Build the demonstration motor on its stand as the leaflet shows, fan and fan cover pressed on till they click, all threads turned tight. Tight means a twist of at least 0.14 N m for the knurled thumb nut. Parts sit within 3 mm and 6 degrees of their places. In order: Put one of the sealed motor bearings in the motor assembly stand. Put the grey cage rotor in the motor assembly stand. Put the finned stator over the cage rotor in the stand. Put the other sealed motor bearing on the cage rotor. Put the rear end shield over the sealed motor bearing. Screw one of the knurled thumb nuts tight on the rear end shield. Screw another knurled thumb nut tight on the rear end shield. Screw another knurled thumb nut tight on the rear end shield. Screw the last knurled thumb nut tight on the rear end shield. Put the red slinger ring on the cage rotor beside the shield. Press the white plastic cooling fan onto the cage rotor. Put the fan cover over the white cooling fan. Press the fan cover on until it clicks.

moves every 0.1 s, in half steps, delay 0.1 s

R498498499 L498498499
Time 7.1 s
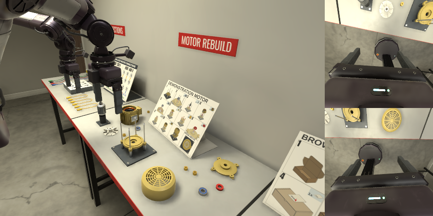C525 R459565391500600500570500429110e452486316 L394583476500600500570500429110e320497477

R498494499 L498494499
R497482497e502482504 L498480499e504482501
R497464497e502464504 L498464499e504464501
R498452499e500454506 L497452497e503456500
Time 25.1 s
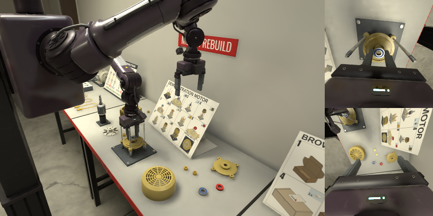C525 R529571441500600500583500556110e514487369 L467639454500600500422500438033e425529500

L496516499
hold
L497502500
hold
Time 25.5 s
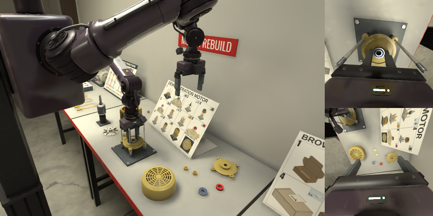C525 R529571441500600500583500556110e514487369 L467642454500600500422500438033e425531499

hold
L497502500500500500511
hold
hold
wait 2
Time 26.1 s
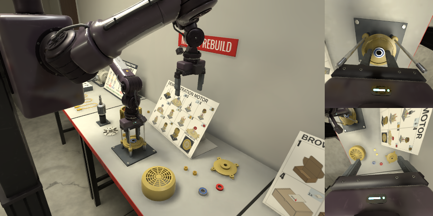C525 R529571441500600500583500556110e514487369 L467642454501600500422500438044e425531499

hold
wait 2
L496476499
L496446499
L497420500e495450512
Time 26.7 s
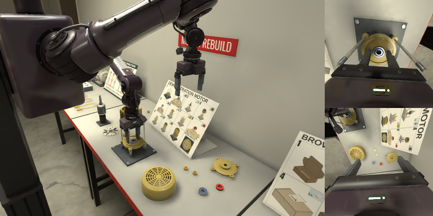C525 R529571441500600500583500556110e514487369 L467640454500600500422500438044e425530500

Re501502508 L493404502e488438514
L486388507
L478380513
L463382521e455420524
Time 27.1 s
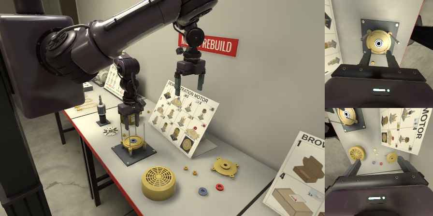C525 R529571441500600500583500556110e514487369 L466619454501600500422500438044e421517504

L445392532e439408524
L424418545502502501500e419434538
L403446556e399448542
L394472567499502502500e384458539
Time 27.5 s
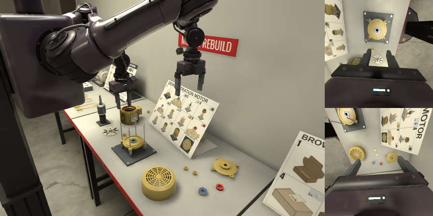C525 R529571441500600500583500556110e514487369 L455596461501600500421501438044e407500511

L396490574499504502500e374480538
L402498582e368504533
L410498591500502503500e361516525
L419498599500502503500e365524512
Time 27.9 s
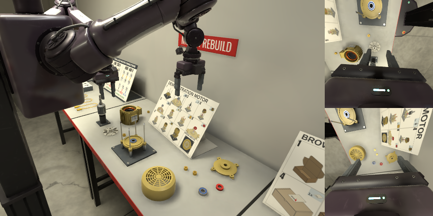C525 R529571441500600500583500556110e514487369 L433593478501600500420500440044e378495519

L429498605502504501500e372530500
L440500612e393536492
L447506616502502501500e416536487
L454526611e440538490
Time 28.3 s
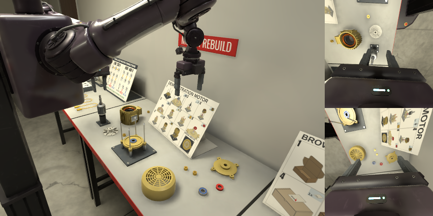C525 R529571441500600500583500556110e514487369 L417592501500600500419500442044e349502520

L460544598502502501500e464540495
L472552563e486528501
L485548529
L494528510
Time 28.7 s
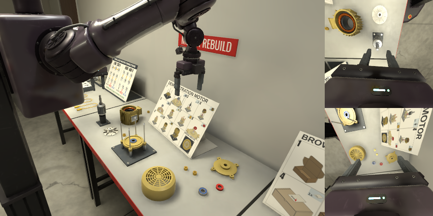C525 R529571442500600500583500556110e514487369 L409601521500600499418500443044e339510518

L499508502
L500500497
hold
hold
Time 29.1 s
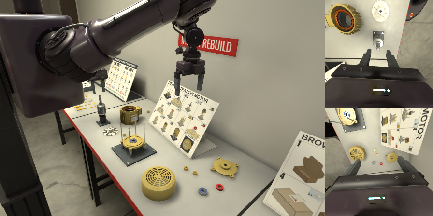C525 R529571441500600500583500556110e514487369 L408604522500600500418500443044e339511518

hold
L500498497
L501498496
hold
hold
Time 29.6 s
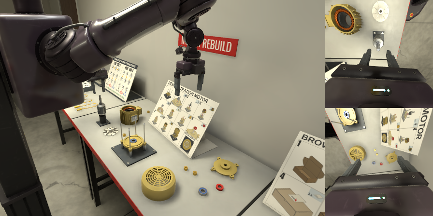C525 R529571442500600500583500556110e514487369 L409604522500600500418500443044e339511518

hold
L501516498
L503532500500502500500
L500540500e516518509
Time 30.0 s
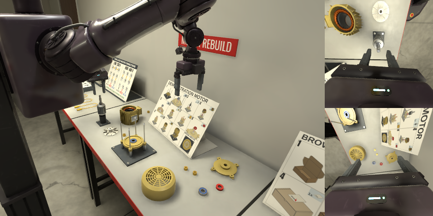C525 R529571441500600500583500556110e514487369 L409607522500600500418500443044e340511519

L500540497e512528508
L498540499e508526507
L498538499
L500530497
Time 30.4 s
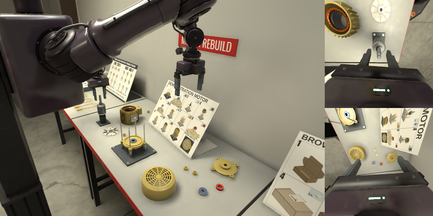C525 R529571442500600500583500556110e514487369 L409616523500600500417500444044e342516520

L500522497
hold
hold
L498498499
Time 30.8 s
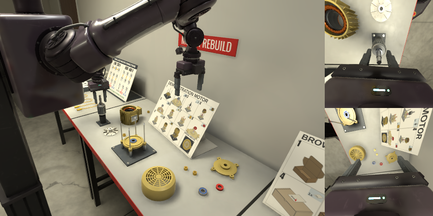C525 R529571441500600500583500556110e514487369 L409621523500600500417500444044e344517521

L497498497500500500460
L500498497500500500460
L500498497500500500460
hold
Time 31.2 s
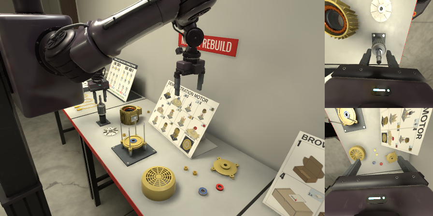C525 R529571441500600500583500556110e514487369 L409620522500600500417500444039e344517521

L498500499500500500468
hold
hold
hold
hold
